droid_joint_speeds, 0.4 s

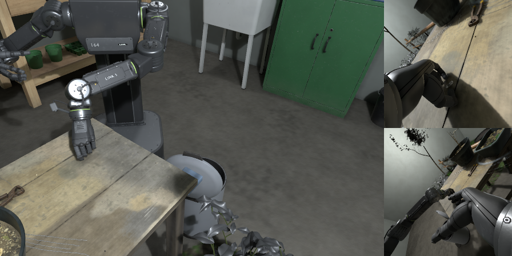R joints -12 55 32 126 -65 60 -120, 400 -250 881, -5 99 -9, 96 2 -29, 81, tips 13 -10 103, 18 89 104, 3 90 105, -11 90 102, -24 88 86. L joints 80 -3 -90 55 46 -70 72, 647 -68 677, 0 -1 -100, -99 -10 0, 15, tips 14 -20 90, 14 -59 91, 5 -37 62, -8 -34 55, -18 -32 50. Torso joints 478. Camera 1313 146 1292, -77 15 -62, 16 99 5

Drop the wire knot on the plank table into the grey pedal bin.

[0.00, 0.00, 0.00, 0.00, 0.00, 0.00, 0.00, 0.00, 0.000, 0.000, 0.000, 0.000, 0.000, 0.000, 0.000, 0.000, 0.000, 0.000, 0.000, 0.000, 0.000, 0.000, 0.000, 0.01, 0.01, 0.01, 0.02, 0.00, -0.01, 0.00, 0.85, 0.000, -0.008, 0.000, 0.000, 0.008, -0.001, 0.000, 0.000, 0.000, 0.000, 0.000, 0.000, 0.000, 0.000, 0.000, 0.000]
